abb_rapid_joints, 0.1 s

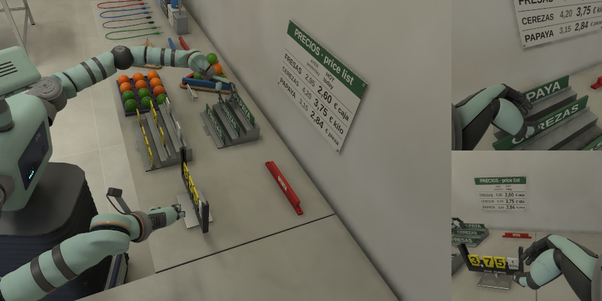R joints 80 88 -49 98 -76 59 -160, 561 -238 236, -8 70 -71, 99 11 0, 24, tips 13 21 104, 18 57 105, 3 57 106. L joints 91 71 -81 53 -74 47 -166, 722 402 115, 20 -52 -83, -94 -35 0, 24, tips 13 -21 104, 18 -58 106, 3 -57 105. Torso joints 187. Base. Camera 673 -721 922, 4 71 -70, 100 -1 5
T_ROB_R: MoveAbsJ [80.1,88.3,-49.1,97.8,-75.7,59.4,-159.6], vmax, fine, tool0;
T_ROB_R: g_MoveTo 23.7;
T_ROB_R: Set_thumb [12.8,21.1,104.2];
T_ROB_R: Set_index [18.0,57.3,105.5];
T_ROB_R: Set_middle [3.2,57.4,105.6];
T_ROB_L: MoveAbsJ [91.4,71.3,-81.1,53.4,-74.5,47.3,-166.5], vmax, fine, tool0;
T_ROB_L: g_MoveTo 23.9;
T_ROB_L: Set_thumb [13.0,-21.0,104.2];
T_ROB_L: Set_index [17.9,-57.8,105.6];
T_ROB_L: Set_middle [3.2,-57.2,104.9];
Set_torso [186.8];
Set_base [0.0,0.0,0.0];

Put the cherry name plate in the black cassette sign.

T_ROB_R: g_MoveTo 23.9;
T_ROB_R: Set_thumb [12.9,21.5,104.1];
T_ROB_R: Set_index [18.1,57.1,105.4];
T_ROB_R: Set_middle [3.2,57.5,105.5];
T_ROB_L: MoveAbsJ [91.2,70.9,-81.2,53.4,-74.6,46.8,-166.0], vmax, fine, tool0;
T_ROB_L: g_MoveTo 22.6;
T_ROB_L: Set_thumb [13.0,-23.1,104.2];
T_ROB_L: Set_index [17.9,-54.8,105.1];
T_ROB_L: Set_middle [3.2,-55.3,104.9];
